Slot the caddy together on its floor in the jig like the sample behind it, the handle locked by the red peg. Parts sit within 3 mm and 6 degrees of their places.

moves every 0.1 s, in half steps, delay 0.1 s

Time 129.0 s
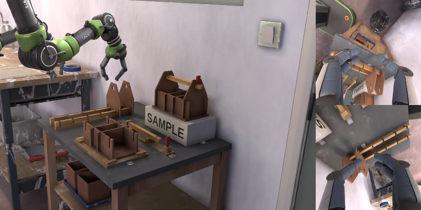C517 R452585621482598504408485463028t500477645i512522647m488522647e405546542 L380592659516599493541500591039t500529645i512472647m488472647e307552583

R495522598500450498500
R496532560500468498500
R498532530
R501524506
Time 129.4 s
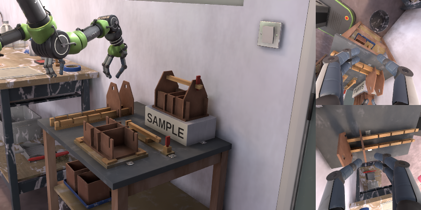C517 R451589638483598497422484439028t500477645i512522647m488522647e408541552 L380592659516598493541500591039t500529645i512472647m488472647e307552583

hold
R501502496502500500500
hold
hold
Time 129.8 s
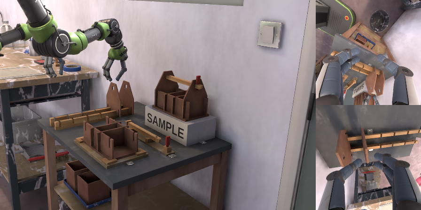C517 R452591638483598498422485439028t500477645i512522647m488522647e408541552 L380592659516598493541500591039t500529645i512472647m488472647e307552583

R500516498t500504500i500495500m500496500
R500536498t500505500i500494500m500495500
R501554496i500494500m500495500
R501560496t500505500i500494500m500495500
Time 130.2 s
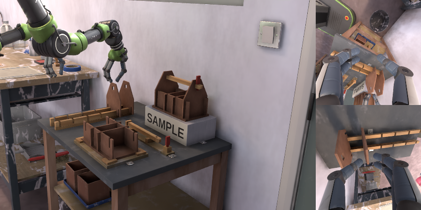C517 R452595638483598498423485439021t500480645i512517647m488519647e408541552 L380592659516598493541500591039t500529645i512472647m488472647e307552583

R501564496t500505500i500494500m500495500
R498564498t500505500i500494500m500495500
R498554498t500505500i500494500m500495500
R498540498t500505500i500494499m500495500
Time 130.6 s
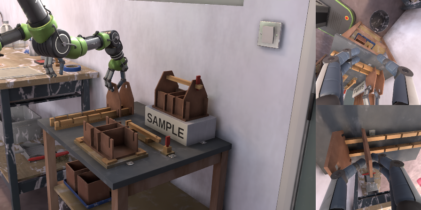C517 R452605638482598498422485439010t500485645i512512647m488514647e408541552 L380592659516598493541500591039t500529645i512472647m488472647e307552583

R500522498t500505500i500494499m500495500
Rt500499500i500499499m500494500
Rt500499500m500497500
R499498496t500512495i500490496m500492496
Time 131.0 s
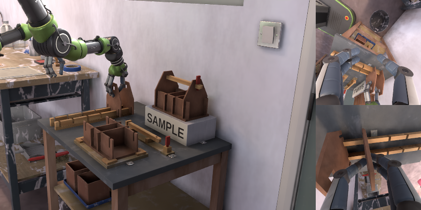C517 R452610638483598498422485439004t500488646i512509647m488508647e409541552 L380592659516598493541500591039t500529645i512472647m488472647e307552583

R499476496t500524488i500483492m500485492
R498448498t500530481i500477488m500479488
R500404500t500528482
R501372496500502500500t500527483i500476487m500478488
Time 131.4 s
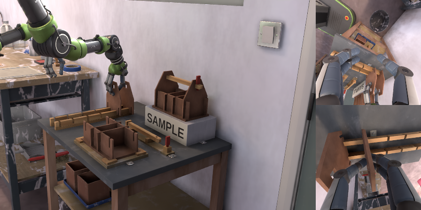C517 R452607638483598498422485439000t500491645i512507646m488508647e408541552 L380592659516598493541500591039t500529645i512472647m488472647e307552583

R503356474500508500500
R509364447500520500500
R517404403498536502500
R524448366498552502500
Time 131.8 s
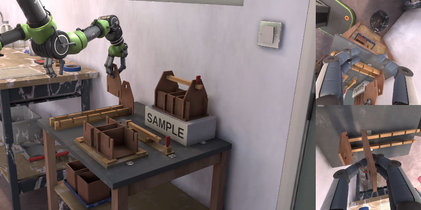C517 R453581633483599500418486444000t500491644i512508646m488508646e408543548 L380592659516598493541500591039t500529645i512472647m488472647e307552583

R527480342498560502500
R528494334500564500500
R528500332500566500500
R528502332498566500500
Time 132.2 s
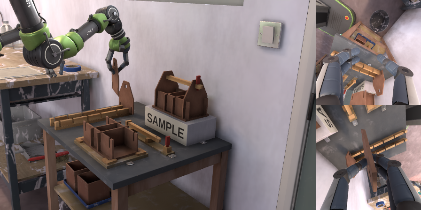C517 R458577607483598506404485476000t500491644i512508646m488508646e403550531 L380592659516598493541500591039t500529645i512472647m488472647e307552583

R528502334498566502500
R530500335498566502500
R530500335498566500500
R528500332498566500500
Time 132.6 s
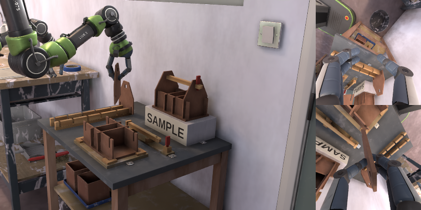C517 R463577579486598512402485515000t500491644i512508646m488508646e396553518 L380592659516598493541500591039t500529645i512472647m488472647e307552583

R528502332498566500500
R528502334498564500500
R527502340498562500500
R524502348498560500500
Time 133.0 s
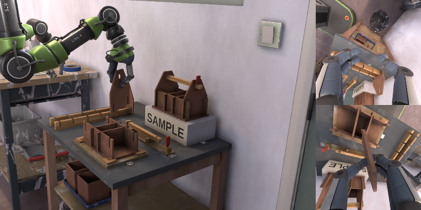C517 R469577551492598517416484551000t500491644i512508646m488508646e389554511 L380592659516598493541500591039t500529645i512472647m488472647e307552583

R522512368498554500500
R517524389498544500500t500526485m500477487
R510540425498530500500
R506550456
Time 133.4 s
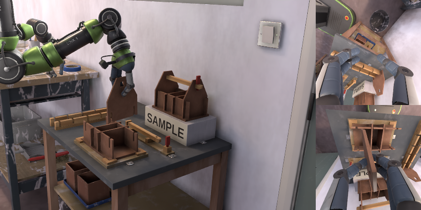C517 R473580529497598518435484574000t500491644i512507646m488508646e386554509 L380592659516598493541500591039t500529645i512472647m488472647e307552583

R502546482498506500500
R499536494
R498520498
hold
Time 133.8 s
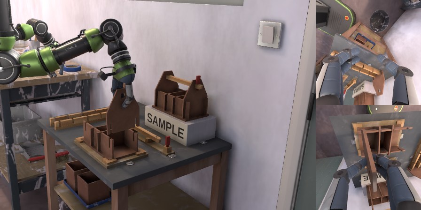C517 R474587525498598518438484577000t500491644i512507646m488508646e384554509 L380592659516599493541500591039t500529645i512472647m488472647e307552583

hold
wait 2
R496500499
R496504499500502502500
R496504499
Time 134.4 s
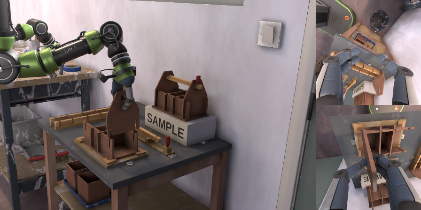C517 R474588525498598518438485577000t500491644i512507646m488508646e383554509 L380592659516599493541500591039t500529645i512472647m488472647e307552583

R496506499
R496508499500500502500
R496510499
R498510500
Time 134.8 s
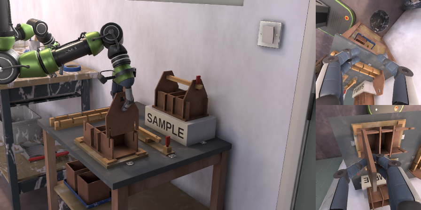C517 R473590525496598517439484578000t500491644i512507646m488508646e384554509 L380592659516599493541500591039t500529645i512472647m488472647e307552583

R498512500
R498514500
R498514500
R498512498
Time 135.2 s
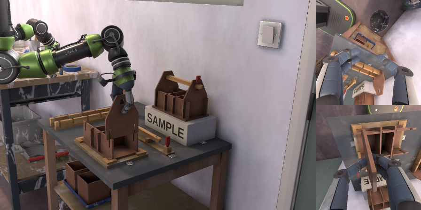C517 R473592525496598517439484578000t500491644i512507646m488508646e383554509 L380592659516599493541500591039t500529645i512472647m488472647e307552583

R498512498
R498514498
R498514500
R498516500
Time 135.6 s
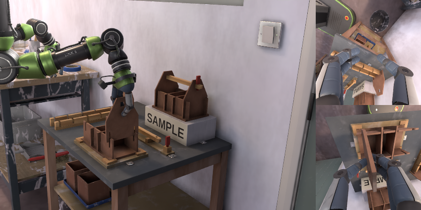C517 R473594525496598517439484578000t500491644i512507646m488508646e383554508 L380592659516599493541500591039t500529645i512472647m488472647e307552583

R498514500
R498514498
R498514498
R498514498
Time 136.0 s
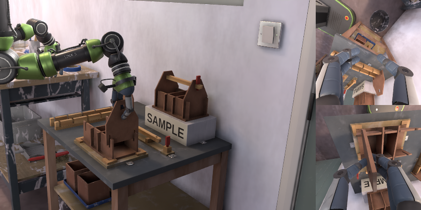C517 R473597525496598517439484578000t500491644i512507646m488508646e382554508 L380592659516599493541500591039t500529645i512472647m488472647e307552583

R498514500
R498514500
R498514500
R498514498
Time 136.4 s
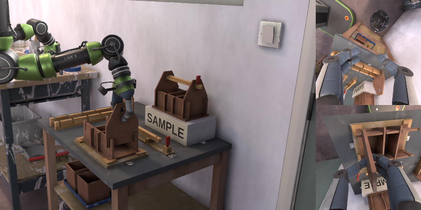C517 R473599525496598517439484578000t500491644i512507646m488508646e382554508 L380592659516599493541500591039t500529645i512472647m488472647e307552583

R496514497
R496516497
R498516500
R498514500
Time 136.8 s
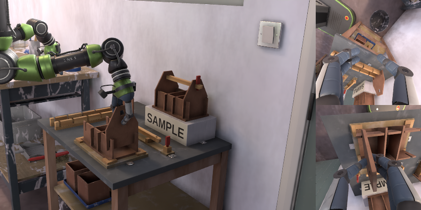C517 R473602525496598517439484578000t500491644i512507646m488507646e381554508 L380592659516599493541500591039t500529645i512472647m488472647e307552583

R498514500
R498514498
R498514498
R498514498
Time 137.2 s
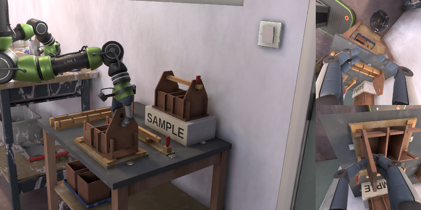C517 R473604525496598517439484578000t500491644i512507646m488507646e381554508 L380592659516599493541500591039t500529645i512472647m488472647e307552583

R498514500t500525486m500476486
R498514500
R498514500
R498516498
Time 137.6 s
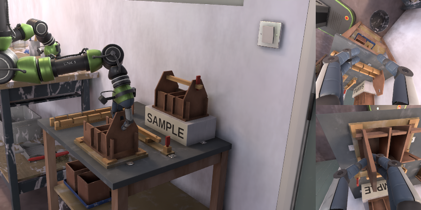C517 R473607525496598517439484578000t500491644i512507646m488507646e381554508 L380592659516599493541500591039t500529645i512472647m488472647e307552583

R498516498
hold
hold
hold
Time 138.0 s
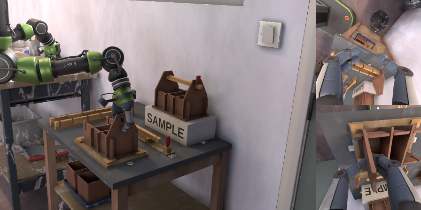C517 R473608525496598517439484578000t500491644i512507646m488507646e381554508 L380592659516598493541500591039t500529645i512472647m488472647e307552583

R498504500t500519490i500481491m500482490
R498502500t500507497i500493497m500494497
R498500500t500499500i500501500m500501500
R498496500t500498500i500502500m500502500
R498476500t500497500i500503500m500503500
